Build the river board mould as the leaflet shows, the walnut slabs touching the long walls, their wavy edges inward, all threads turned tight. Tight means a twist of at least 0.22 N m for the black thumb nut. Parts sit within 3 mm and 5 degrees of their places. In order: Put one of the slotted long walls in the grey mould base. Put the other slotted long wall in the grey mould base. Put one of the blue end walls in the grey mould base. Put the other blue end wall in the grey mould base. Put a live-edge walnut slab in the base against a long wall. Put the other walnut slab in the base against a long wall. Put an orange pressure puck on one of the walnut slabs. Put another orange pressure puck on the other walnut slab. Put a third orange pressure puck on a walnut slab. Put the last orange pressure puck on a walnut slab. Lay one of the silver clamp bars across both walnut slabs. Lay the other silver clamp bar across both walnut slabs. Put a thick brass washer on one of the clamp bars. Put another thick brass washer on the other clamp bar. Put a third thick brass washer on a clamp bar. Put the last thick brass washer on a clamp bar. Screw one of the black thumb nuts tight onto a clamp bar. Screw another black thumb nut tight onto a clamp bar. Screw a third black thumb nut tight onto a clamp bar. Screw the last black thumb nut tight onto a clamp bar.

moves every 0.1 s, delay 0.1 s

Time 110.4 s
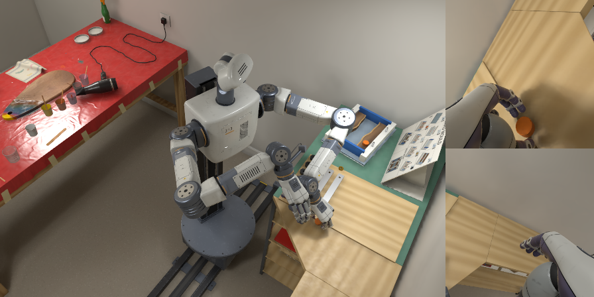C548 R562784446500600500561500420096t515488623i521606624m504606625r487607622l472604602e473762436 L602858476511597523433490573042t515482625i524424626m506425625r490460566l479461560e625779548

hold
hold
L500500500t500494500i500506500m500505500
hold
Lt500494500i500506500m500505500
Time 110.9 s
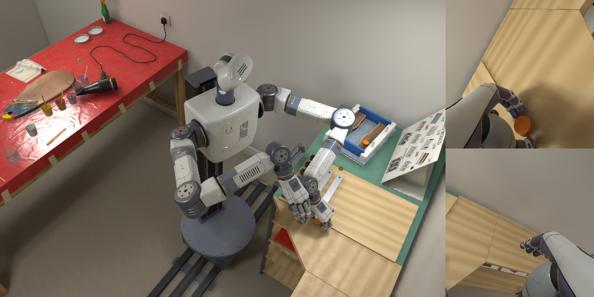C548 R562784446500600500561500420096t515488623i521606624m504606625r487607622l472604602e473762436 L602859476511597523433490573036t515479625i524428626m506427625r490460566l479461560e625780549

Lt500495500i500506500m501505500
Lt500495500i500506500m500505500
Lt500494500i500507500m500505500
Lt500499499i500501499m500506499
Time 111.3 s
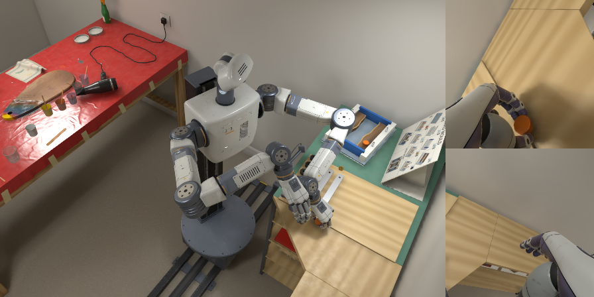C548 R562784446500600500561500420096t515488623i521606624m504606625r487607622l472604602e473762436 L602859476511597523433490573026t515474625i524434626m506433626r490460566l479461560e625780549

Lt500497499i500503499m500502499
Lt501492498i499505499m500502499r500500499l500500499
Lt501487497i499507498m500503498r500500497l500500498
Lt501484496i499508498m500505498l501500497
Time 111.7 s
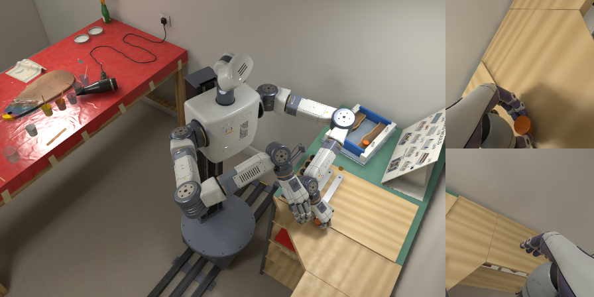C548 R562784446500600500561500420096t515488623i521606624m504606625r487607622l472604602e473762436 L602859476511597523433490573024t515474625i524435626m507434625r490460566l479461559e625780549

Lr500500497
L501495501500499500500t501490498i499507499m499504499r500500497l501499497
L503485504500498500500t502490498e501490503
L510476513499495499500t502489498r500500497l500500498e507484515
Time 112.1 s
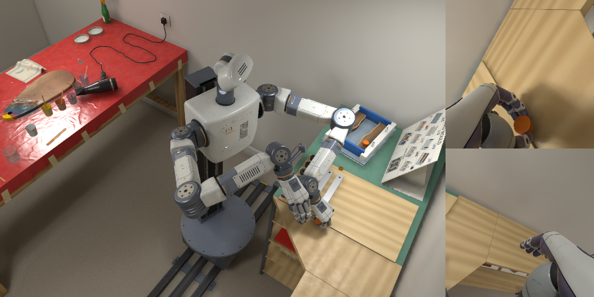C548 R562784446500600500561500420096t515488623i521606624m504606625r487607622l472604602e473762437 L603858476511597523432490573023t514473625i524435626m506434625r490460562l479460555e625780549

L520471527497491498500t502490498l500500498e512483529
L530474541495487497500r500499497l500500498e516485544
L538480550494483496500t502488497i498507497l500499498
L541487554494482496500t502487497i498508497m500505498r500499498
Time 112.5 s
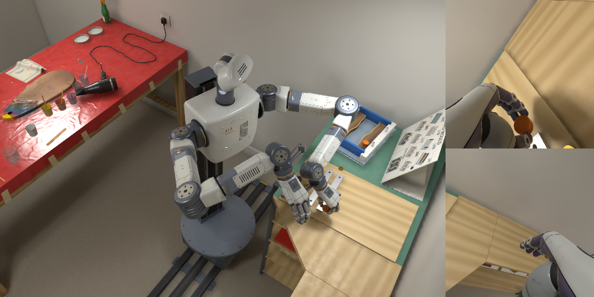C548 R562784446500600500561500420096t515488623i521606624m504606625r487607622l472604602e473762436 L612847489511598519422497563023t515473625i524435626m506434625r490459558l479460553e629773560

L541491555494481497500t502486496r500499498l500499499
L541493556494481497500i499509498l500499499e505500561
L540493554495481497500r500499499
L541492555494481497500t502488497i499508498m500504499r500499499
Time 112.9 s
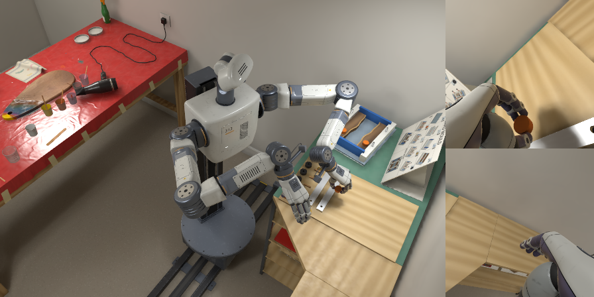C548 R562784446500600500561500420096t515488623i521606624m504606625r487607622l472604602e473762436 L629843512511599513408506539023t515473624i524435626m506435625r490458556l478459551e634773585

L541493555494481498500t501489498
L541493555494481498500t501490498i499507498m500503499
L542493555494481498500
L541493555494481498500t502489497
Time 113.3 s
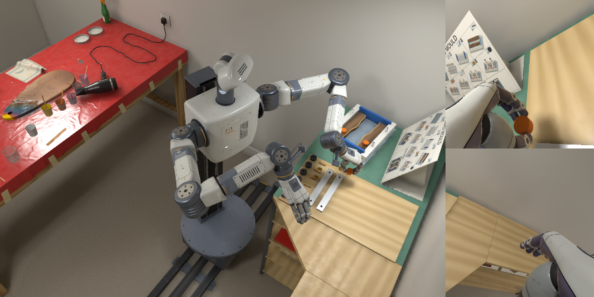C548 R562784446500600500561500420096t515488623i521606624m504606625r487607622l472604602e473762436 L646840534511599507401510512023t515473625i524435626m506434625r490458556l478459551e630776612

L541493555494481498500
L541493555494480499500t502489498
L542492555494481499500
L541493555494481499500
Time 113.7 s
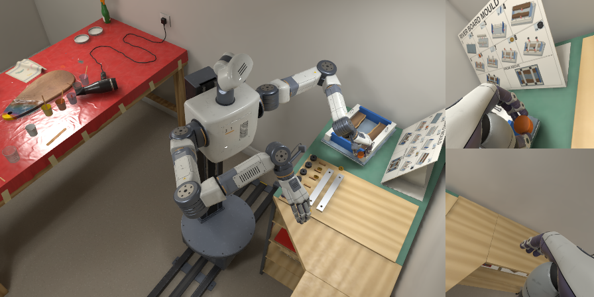C548 R562784446500600500561500420096t515488623i521606624m504606625r487607622l472604602e473762436 L663837557512599501402512483023t515473625i524435626m506434625r490458556l478459551e620780632

L541493556494481500500e478510526
L541493555494481500500e482510520
L541492554493481500500e486508515
L542494555493480500500e490505510
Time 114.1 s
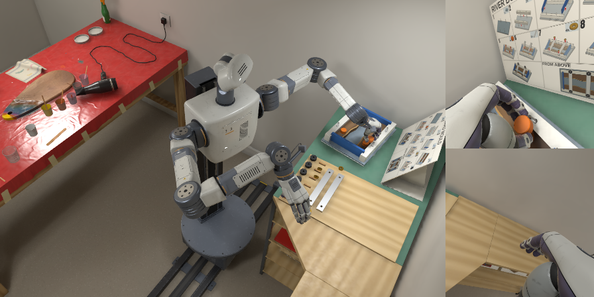C548 R562784446500600500561500420096t515488623i521606624m504606625r487607622l472604602e473762437 L680834580512599495410509457023t515473625i524435626m506434625r490458556l478459551e612784644

L541497555494481501500e494504506
L539505552494482501500t501488497i498508498m500504499e499501501
L535517547495484501500t502486496m500505498e502499498
L526525534496488500500i498509497e505499495
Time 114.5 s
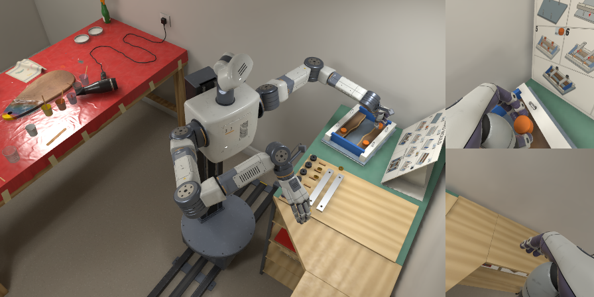C548 R562784446500600500561500420096t515488623i521606624m504606625r487607622l472604602e473762436 L696834602512599489425502434023t515473625i524435626m506434625r490458556l478459551e609785647

L515526519498493500500
L505519506
L500510501i499509498
Lt501490498i499507499m501503500
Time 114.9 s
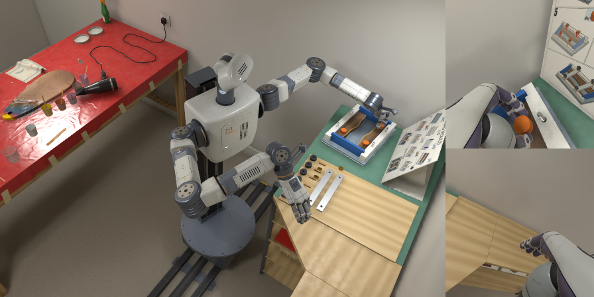C548 R562784446500600500561500420096t515488623i521606624m504606625r487607622l472604602e473762437 L702844609513598487431499428023t515473625i524435626m506435625r490458556l478459551e610784645

Li499507498
Lm500503499
L500503500500499499500
L499508501501499499500
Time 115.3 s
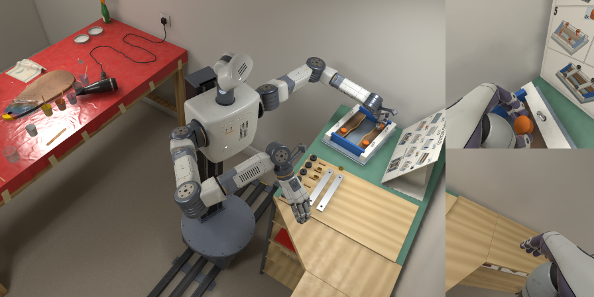C548 R562784446500600500561500420096t515488623i521606624m504606625r487607622l472604602e473762436 L702844609513598487431500428023t515473625i524435626m506435626r490458556l478459551e610784645

L498512501501500499500
L498513500
L499510500
hold
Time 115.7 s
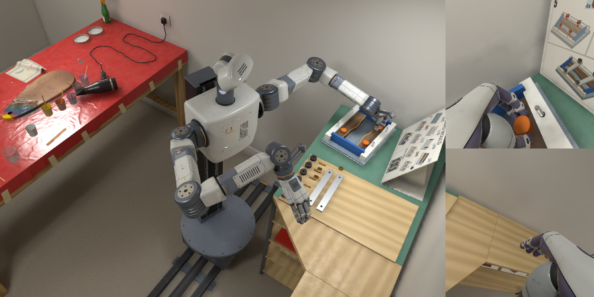C548 R562784446500600500561500420096t515488623i521606624m504606625r487607622l472604602e473762436 L701848609514598488431501428023t515473625i524435626m506435625r490458556l478459551e610784645

hold
Lt501491498i499505499
Lt500497500i500502500m500501500
L500500500t500501500i500499500m500499500
